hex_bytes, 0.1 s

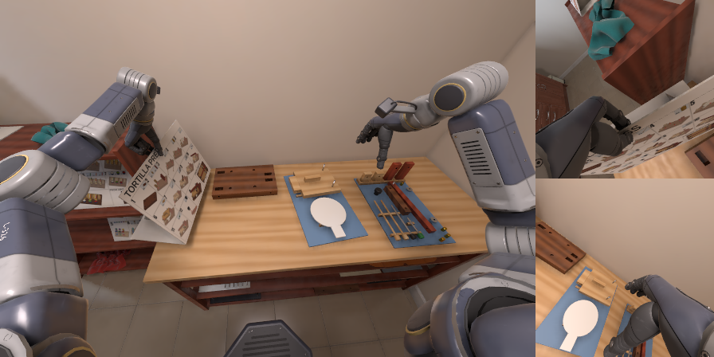R 295 315 416, 0 100 0, -9 0 100, 96, tips 15 -12 123, 21 106 124, 4 106 125, -13 107 122, -28 104 102. L -390 391 504, 26 97 2, 97 -26 4, 0, tips 15 -40 124, 23 -51 125, 8 -52 125, -10 -43 56, -22 -42 51. Base. Camera 730, 0 72 70, 100 0 0

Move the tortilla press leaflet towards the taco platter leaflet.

8008008008008008000008008008008008008008008008008008008008008008007FB7F18657E87FD7FDFFE8008008008008008008018157F4800800800800800800800800800
